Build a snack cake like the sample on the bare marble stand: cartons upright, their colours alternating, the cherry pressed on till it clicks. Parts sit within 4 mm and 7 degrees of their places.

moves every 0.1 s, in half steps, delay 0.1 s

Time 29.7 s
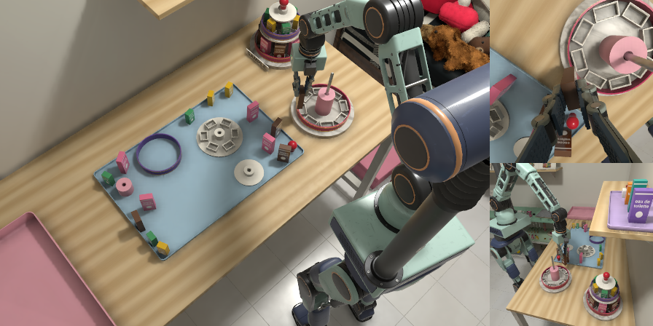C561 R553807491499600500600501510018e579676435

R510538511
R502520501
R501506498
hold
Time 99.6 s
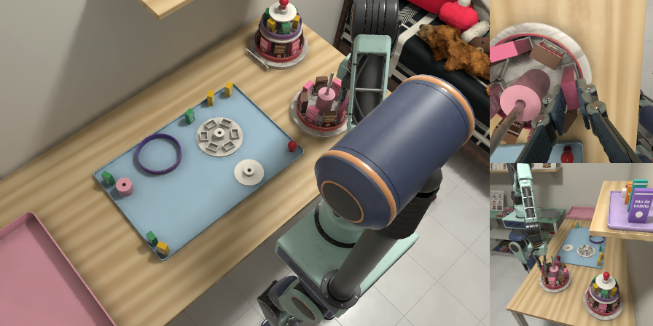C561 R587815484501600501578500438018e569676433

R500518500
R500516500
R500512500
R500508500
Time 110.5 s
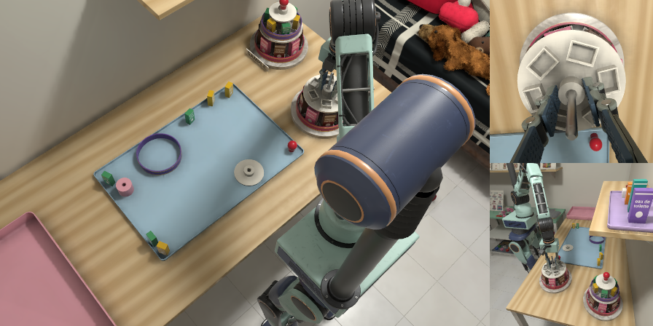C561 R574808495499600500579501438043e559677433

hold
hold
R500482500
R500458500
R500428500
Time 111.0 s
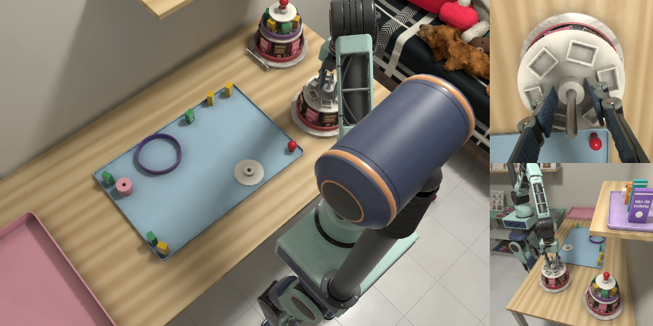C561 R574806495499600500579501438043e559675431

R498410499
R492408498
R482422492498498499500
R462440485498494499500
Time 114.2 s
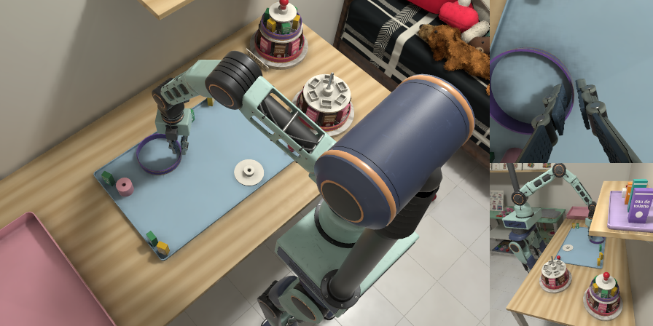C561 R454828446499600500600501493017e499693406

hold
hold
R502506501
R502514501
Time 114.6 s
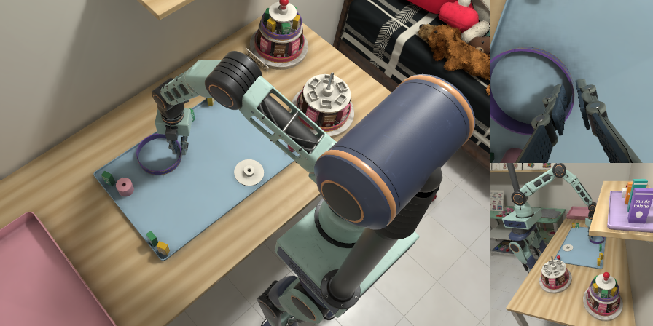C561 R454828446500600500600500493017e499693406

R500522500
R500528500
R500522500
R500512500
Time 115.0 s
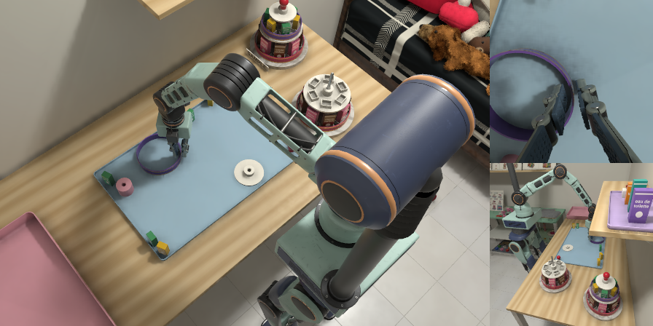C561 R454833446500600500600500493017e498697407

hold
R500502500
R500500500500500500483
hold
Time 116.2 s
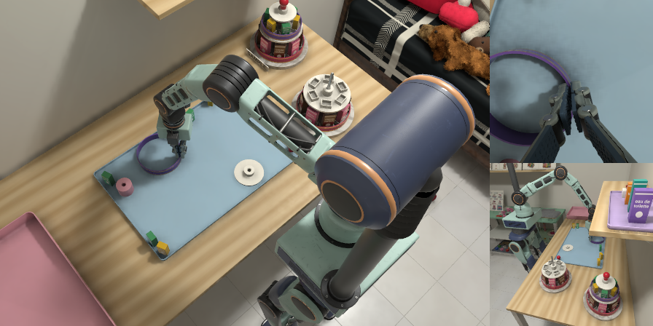C561 R454832446500600500600500493003e498696407

R529452510
R550450518
R571452525e552446519
R587454530498502499500
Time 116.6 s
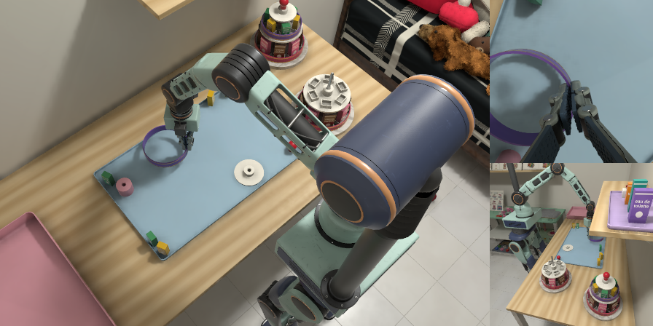C561 R465822449499600501600501493003e506685408

R595456532
R595456532
R592460533
R594460534501502498500
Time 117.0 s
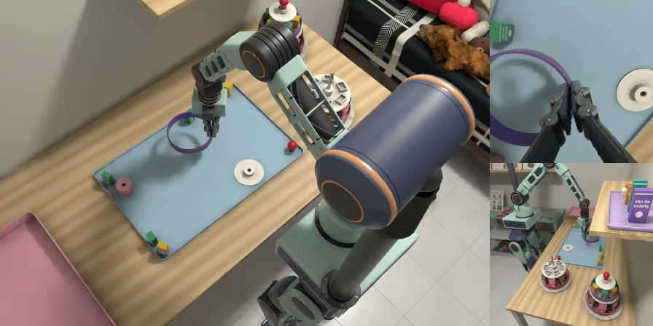C561 R485812457499600500600501492003e519675412

R595462532
R593462531498502499500
R593460531498502499500
R593460531
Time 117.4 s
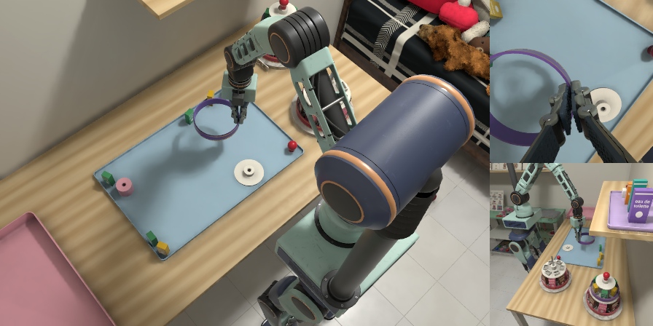C561 R506804464499600500600501490003e533667412

R592460533500502500500
R592462533
R595460535499502497500
R594460534501502498500
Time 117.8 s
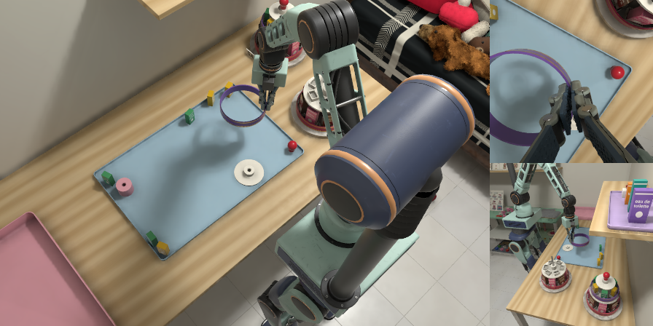C561 R527795471499600500599501489003e544662412

R594460534500502500500
R595460532
R595460535501502498500
R592462533
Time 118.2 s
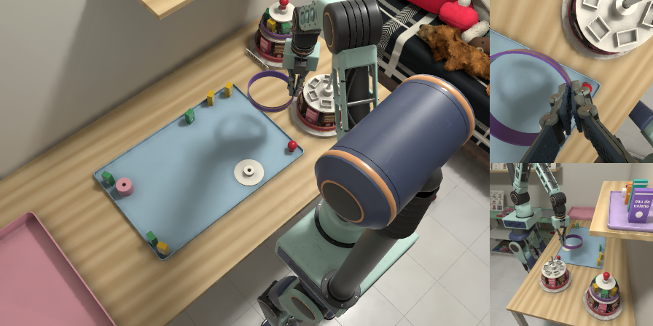C561 R548786478499600501599501488003e554659411

R593462531
R595464532500502500500
R594474534
R590490532500502500500
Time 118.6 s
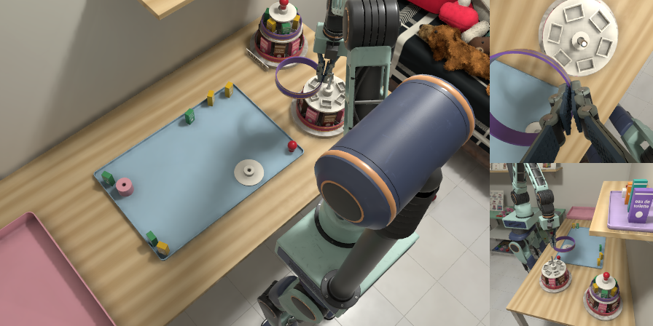C561 R568779485499600501599501487003e562659412

R588502532
R581514528
R566536522501502498500
R550556518
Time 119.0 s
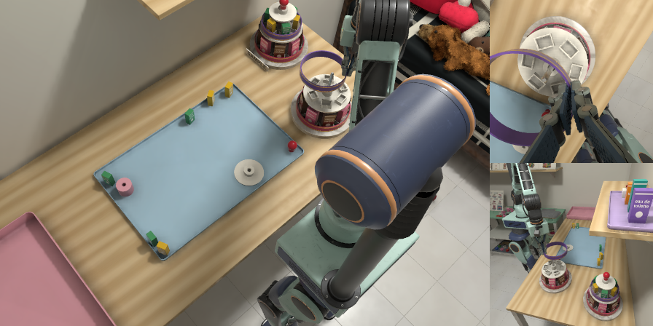C561 R586782491499600500599501485003e569663420

R532572512
R518574506
R508562502
R502544501
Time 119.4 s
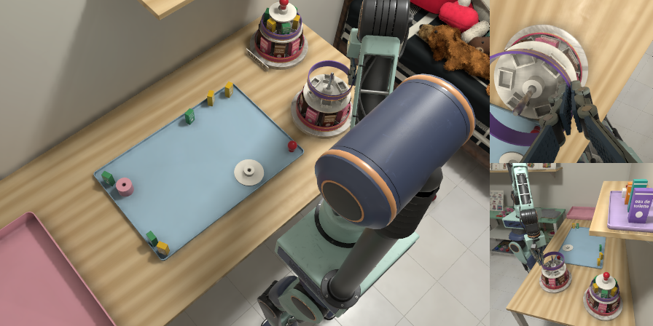C561 R591797492500600500599500485003e572671428

R500522500
hold
hold
hold
R500508500
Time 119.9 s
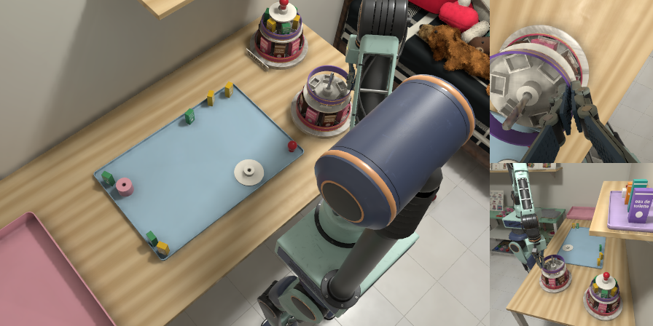C561 R591800493500600501599500485003e572672429

R500518500
R500522500
R500518500
R498516499
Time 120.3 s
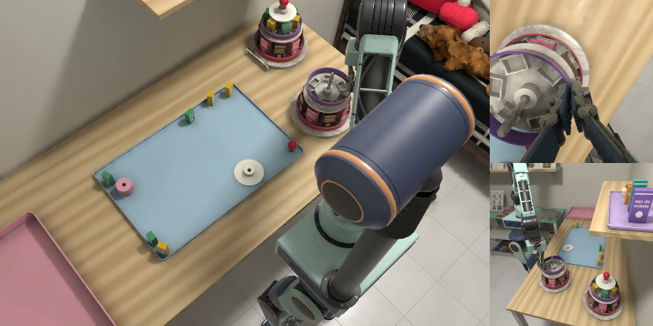C561 R591804493500600501599500485003e572674431

R498514499
R500512500
R500508500
hold
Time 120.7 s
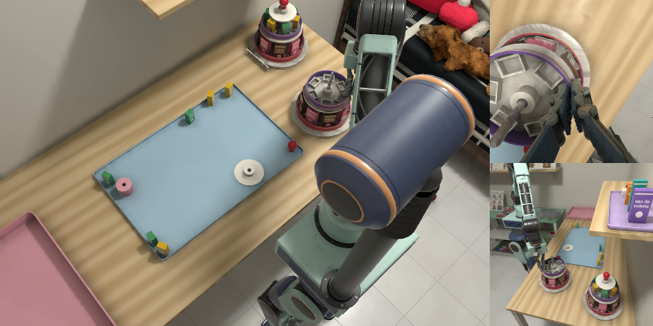C561 R591807492500600501599500485003e572675432

hold
hold
R500500500500500500510
R500500500500500500507
hold
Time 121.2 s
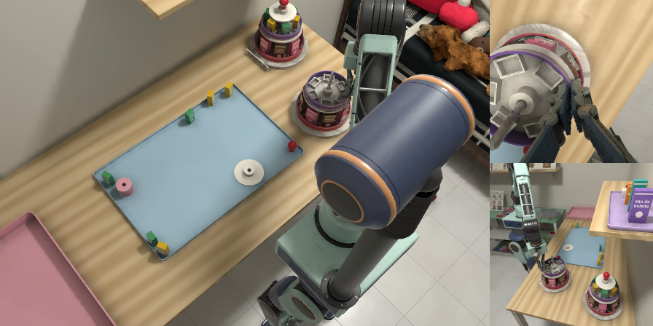C561 R591807492500600501599500485007e572675432

hold
hold
hold
R497480498
R492462493500498500500
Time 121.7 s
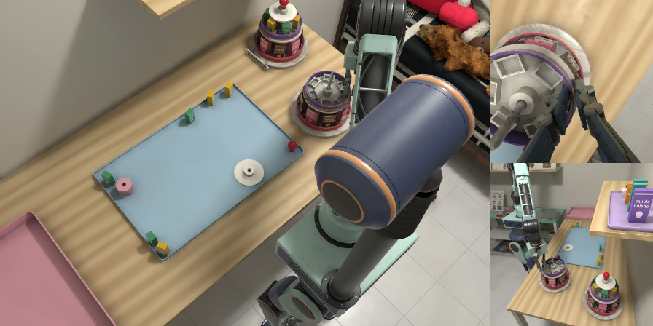C561 R591806492500600501599500485013e572674431

R482452480500496500500
R468454463499494502500
R452472447498492499500
R441492435498488499519
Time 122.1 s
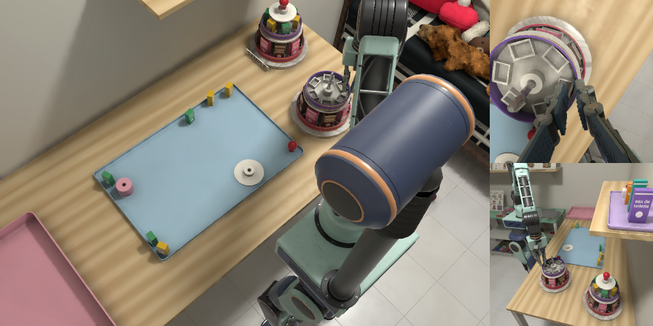C561 R585797487499600501599501489013e569666423

R432504426500486500500
R426508420499486502500
R424508421497486501500
R421508421498486499500
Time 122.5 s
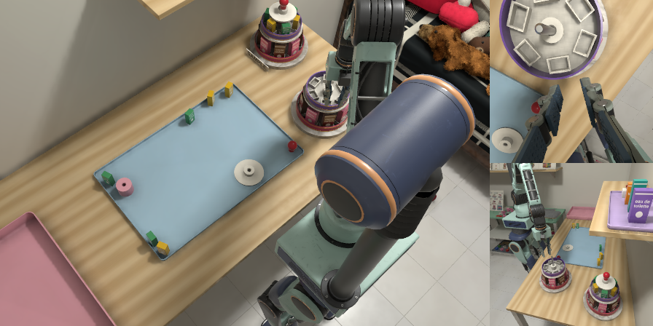C561 R570798470500600501600500499032e562659413

R421508424500486500500
R421510424499484502500
R423510425499486502500
R420510423497486501500
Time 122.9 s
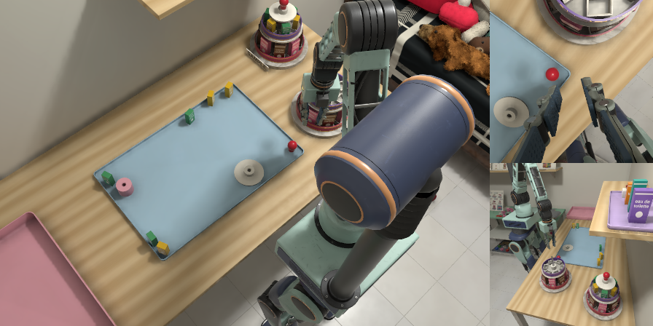C561 R553800453500600501599500510032e556655405

R418508427498486499500
R417508428500484500500
R415508427499484502500
R418508429499486502500
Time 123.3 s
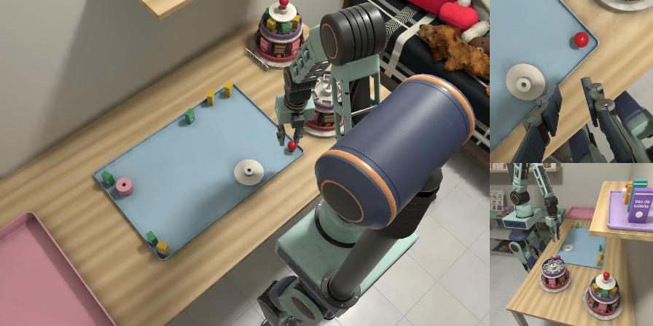C561 R534801437500600501598500521032e547653398

R416510430499486502500
R415510432499486502500
R414508434497486501500
R412508433497486501500
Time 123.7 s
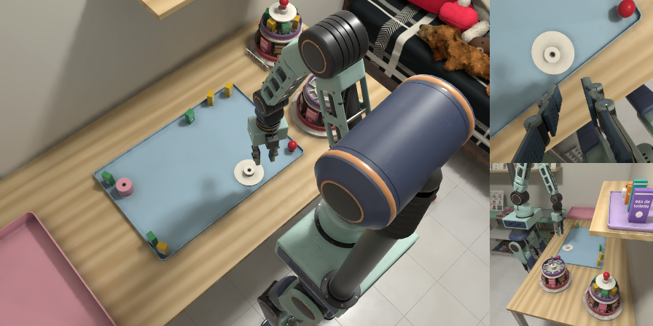C561 R515804422500600501595500532032e537654392

R413510435499486502500
R411510434499484502500
R412508437499486502500
R411508439499486502500
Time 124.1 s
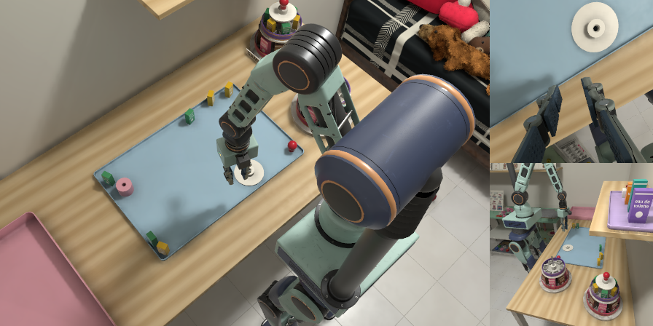C561 R496806407500600500591500542032e526657385

R410508440499486502500
R406510438499484502500
R405510440499484502500
R407508441500486500500
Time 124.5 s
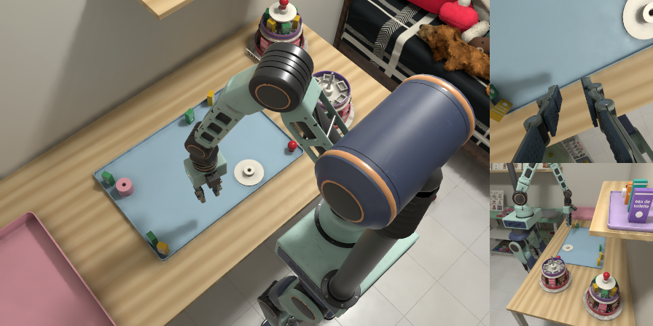C561 R476808394500600500585500552032e516662379

R404508442500486500500
R406510443499486502500
R408510447499486502500
R412512449501486503500
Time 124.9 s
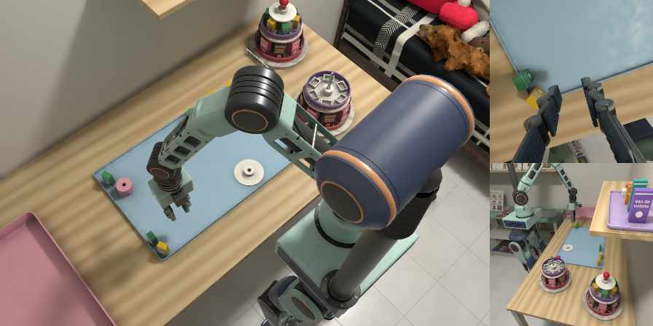C561 R455810381501600500579500561032e505670372

R426526459501488503500
R447540472499492502500
R468544484499496502500
R483540493
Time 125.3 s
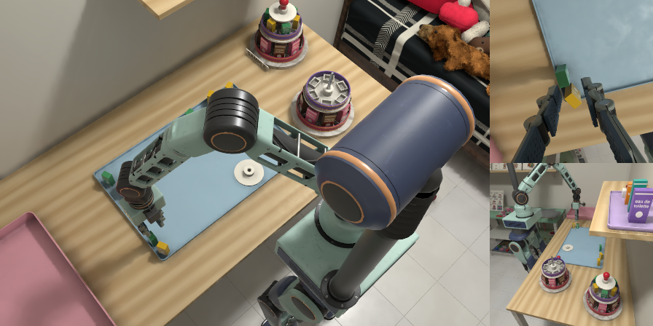C561 R441816373501600500574500567032e496680369

R495522497
R500508500
hold
hold
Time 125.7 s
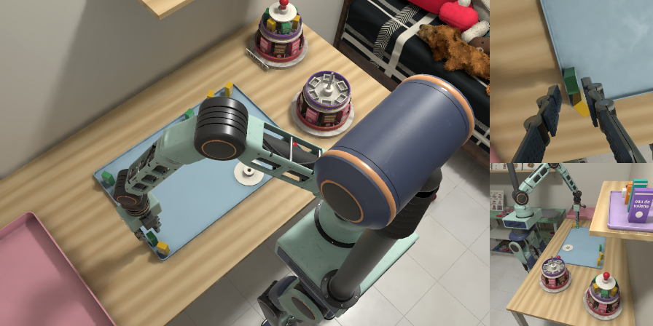C561 R439820372500600500574500567032e494682369

R499508502
R499518502499500502500
R500532500
R502538501
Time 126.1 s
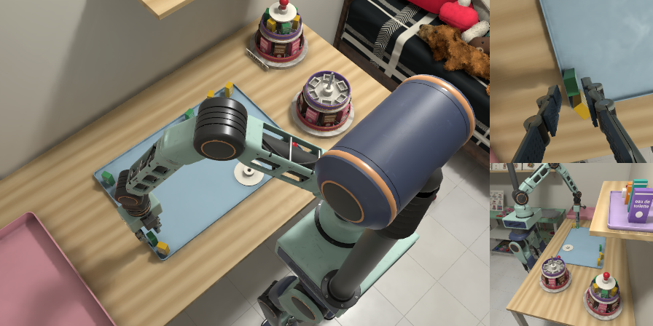C561 R439823373499600500574501567032e493684370

R500530500
R500516500
R500506500
hold
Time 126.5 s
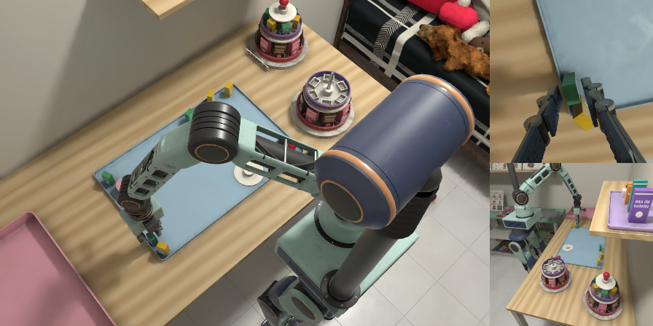C561 R439828373499600499574501567032e491687370

hold
R500500500500502500485
hold
hold
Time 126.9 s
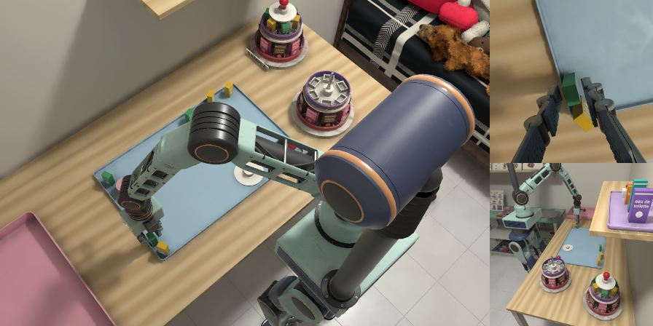C561 R439829373499600499575501566024e491687370

hold
hold
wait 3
R502482504
R506462510500498500500
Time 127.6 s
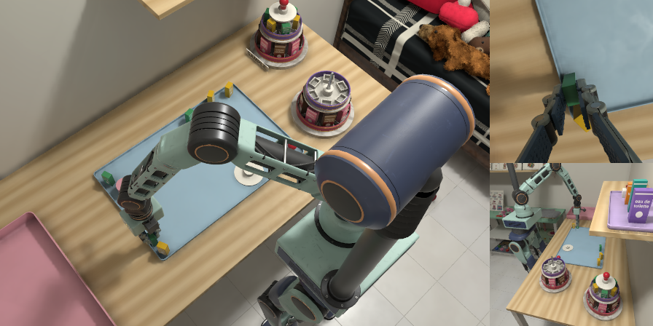C561 R439827373499600499575501566018e491686370

R514452527500496500500
R525454545500494500500
R539464564500492500500
R549474579501488498500
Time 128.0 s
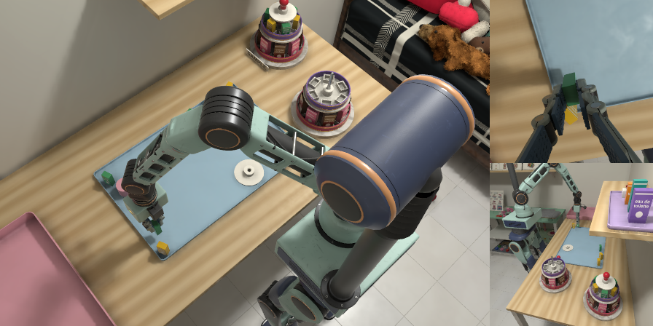C561 R445818382498600500572501570018e498677375

R557478589499488497500
R559478590498488499500
R561478586500488500500
R562478585501488498500
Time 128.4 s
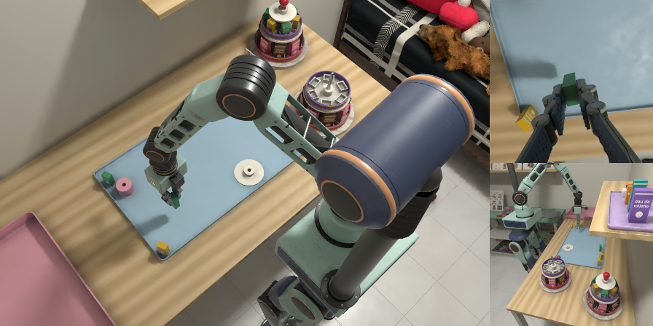C561 R458813402499600499565501576018e508671388

R565478584501488498500
R566478585501488498500
R570478582500488500500
R571478576500488500500
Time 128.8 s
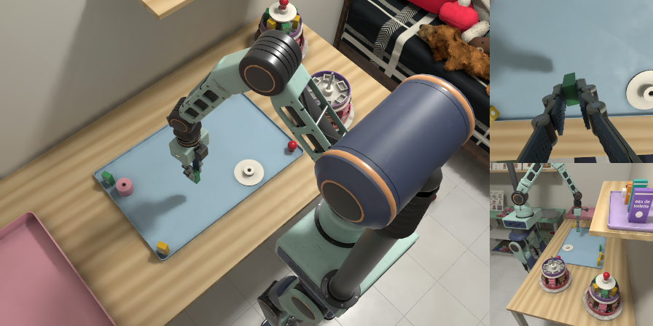C561 R473808420499600499557501582018e519666398

R574478576501488498500
R575478574501488498500
R577478575501488498500
R580478570501488498500
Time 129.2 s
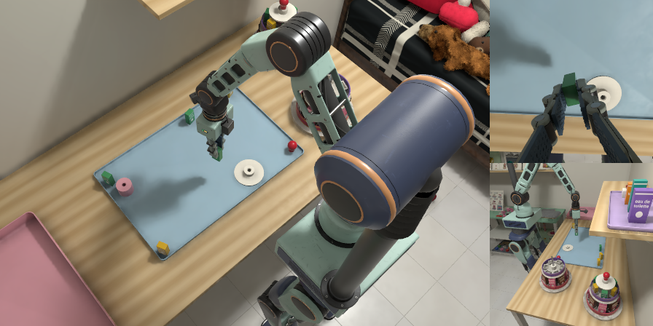C561 R489803437499600500549501587018e531662405

R581478568500490500500
R582478566500490500500
R584478563501488498500
R587478562501488498500
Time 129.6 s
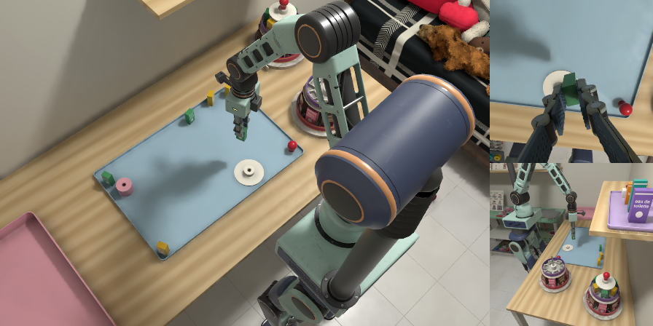C561 R508798451499600500541501591018e544660409

R587478558501488498500
R591476558501488498500
R592476556500488500500
R593478552500488500500
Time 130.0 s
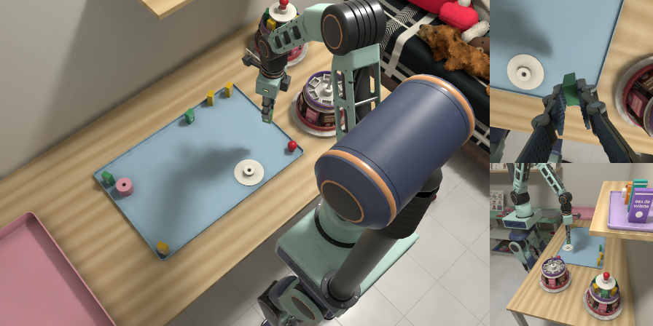C561 R528793464499600500533500594018e555658411

R595478551501488498500
R597478547501488498500
R595478544501488498500
R594480541501488498500
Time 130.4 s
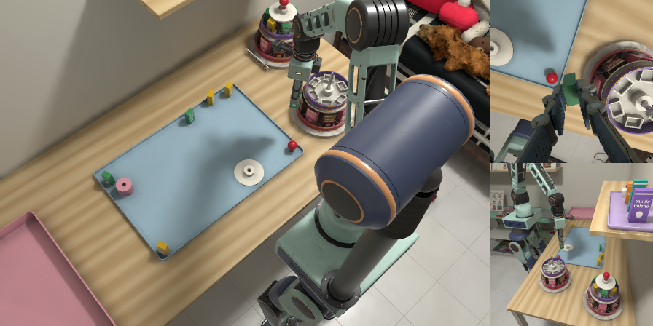C561 R549788474499600500524500597018e566658412

R590486536500488500500e546506508
R580498530500490500500e542510511
R565520524501492498500
R553540520501494498500
